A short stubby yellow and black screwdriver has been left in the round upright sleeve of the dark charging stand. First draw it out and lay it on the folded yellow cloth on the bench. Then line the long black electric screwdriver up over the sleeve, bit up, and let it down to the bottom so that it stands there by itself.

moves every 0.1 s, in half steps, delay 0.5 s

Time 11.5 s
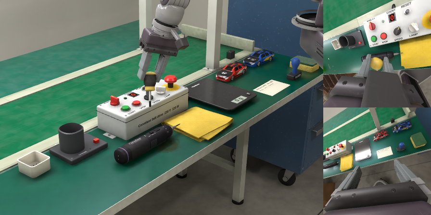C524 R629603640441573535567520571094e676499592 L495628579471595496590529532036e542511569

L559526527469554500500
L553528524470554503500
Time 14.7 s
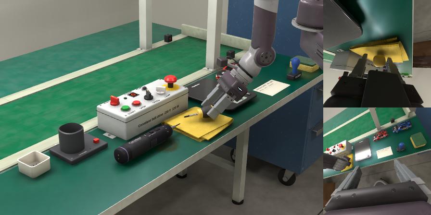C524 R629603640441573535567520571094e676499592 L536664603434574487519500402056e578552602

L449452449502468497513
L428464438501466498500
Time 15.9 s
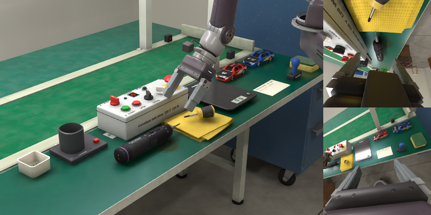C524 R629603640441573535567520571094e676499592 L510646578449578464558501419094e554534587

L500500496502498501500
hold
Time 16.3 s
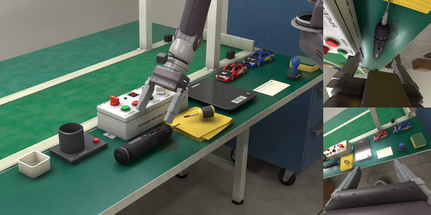C524 R629603640441573535567520571094e676499592 L496650567459580456573500431094e541539580

L499514494500500500487
L498524492
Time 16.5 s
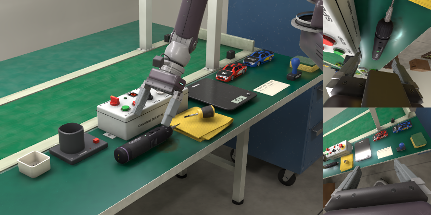C524 R629603640441573535567520571094e676499592 L494651565461580454576500435094e540541579

L496534488500502500491
L493540484
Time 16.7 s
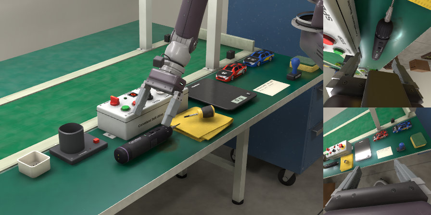C524 R629603640441573535567520571094e676499592 L494651565461580455576500435094e540541579

L492542483
L491536485
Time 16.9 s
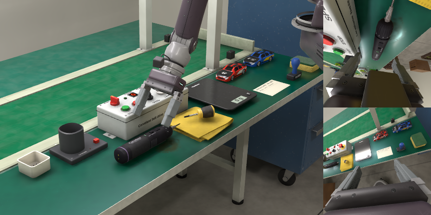C524 R629603640441573535567520571094e676499592 L494652564461580455576500435090e540541579

L491526487
L494516491
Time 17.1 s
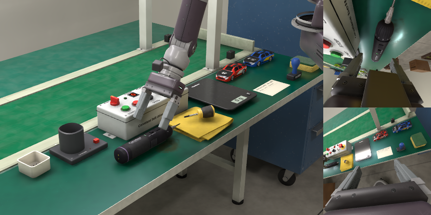C524 R629603640441573535567520571094e676499592 L493654564461580455576500435081e539544579

L495510492499502502497
L498506496499502502497
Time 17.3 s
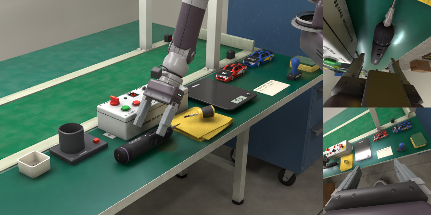C524 R629603640441573535567520571094e676499592 L492659562461580455575500434072e538548578

L499502497
L501500498
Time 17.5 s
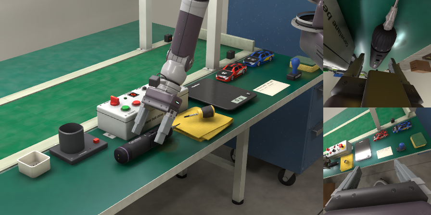C524 R629603640441573535567520571094e676499592 L491664560461580455575500434072e537553577

hold
hold
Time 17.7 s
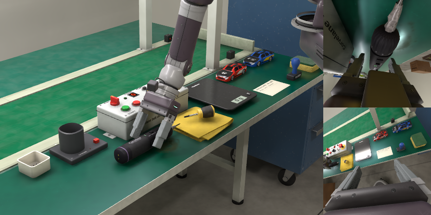C524 R629603640441573535567520571094e676499592 L490666559461580455575500434072e536555576

L503496499500500500460
L501498498500500500460
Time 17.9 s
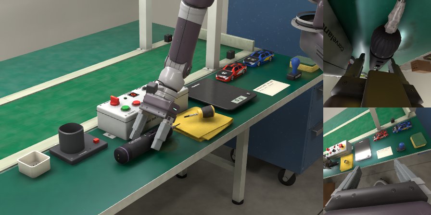C524 R629603640441573535567520571094e676499592 L490667559460580455575500434069e536556576

L501498498502500501460
L501496498502500501490
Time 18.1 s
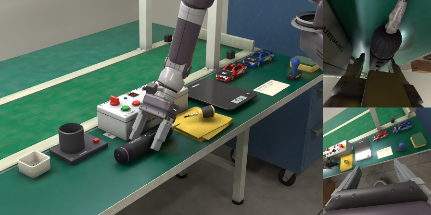C524 R629603640441573535567520571094e676499592 L489667559460580455575500434069e536557576

L501494498500500500490
L503490499500500500490
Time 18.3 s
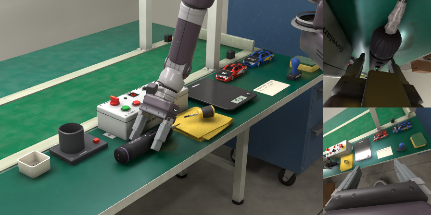C524 R629603640441573535567520571094e676499592 L489667559460580455575500434069e536557576

L503482499
L503470499
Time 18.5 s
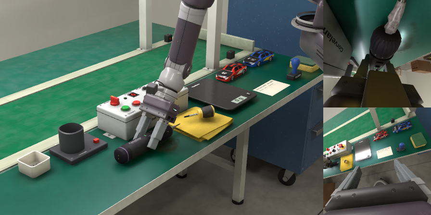C524 R629603640441573535567520571094e676499592 L490667559460580455575500434042e536557576

L500456500
L501446498
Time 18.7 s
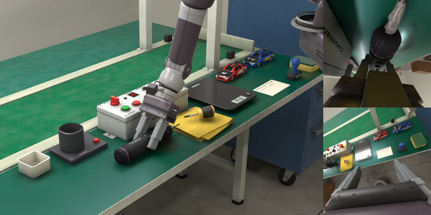C524 R629603640441573535567520571094e676499592 L490667559460580455575500434042e536557575

L501444498
L501456498
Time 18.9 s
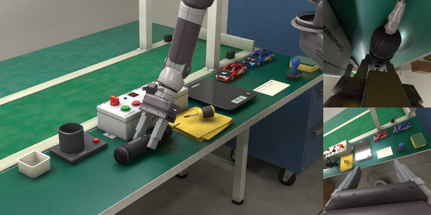C524 R629603640441573535567520571094e676499592 L490667559460580455575500434042e536556575

L501470498
hold
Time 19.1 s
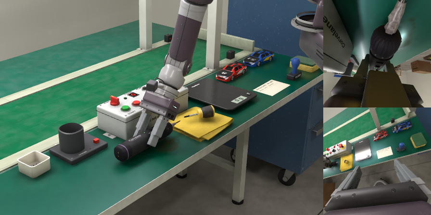C524 R629603640441573535567520571094e676499592 L490665559460580455575500434042e536553575

hold
L503496499
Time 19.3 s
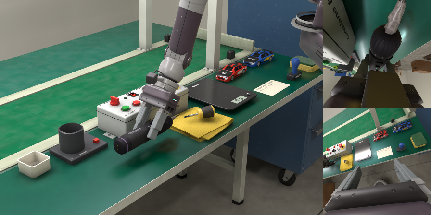C524 R629603640441573535567520571094e676499592 L490658559460580456575500433042e537548575

hold
hold
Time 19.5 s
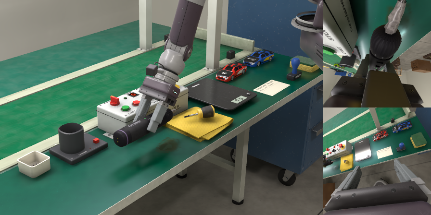C524 R629603640441573535567520571094e676499592 L490654559460580456575500434042e538543575

L501492498503496502500
L498486499508492503500
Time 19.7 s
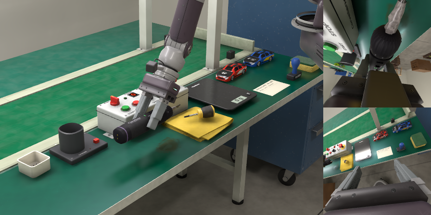C524 R629603640441573535567520571094e676499592 L490652559460580455575500434042e538542575

L496478500516486505500
L490472501524478508500
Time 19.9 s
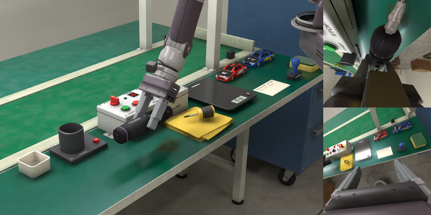C524 R629603640441573535567520571094e676499592 L490652559460580455575500434042e538542575

L482464498533468511500
L475456499538464514500
L469456497540462515500
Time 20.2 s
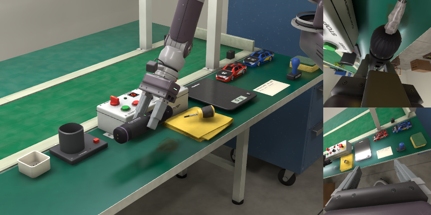C524 R629603640441573535567520571094e676499592 L489652559460580456576501435042e538542574

L462456497543458515500
L454458497544458516500
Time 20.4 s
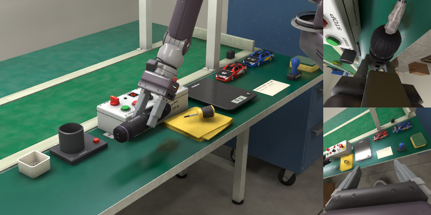C524 R629603640441573535567520571094e676499592 L489650559461582458579506439042e538539573

L451460495543460518500
L449462494543462518500
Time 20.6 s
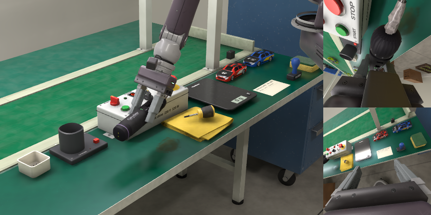C524 R629603640441573535567520571094e676499592 L487646559462585464585517450042e538535570

L447462495545462519500
L444464496546462517500
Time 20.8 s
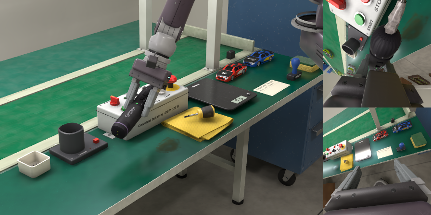C524 R629603640441573535567520571094e676499592 L484643559462587470589526462042e539531566

L442468495547464515500
L440472493547464515500
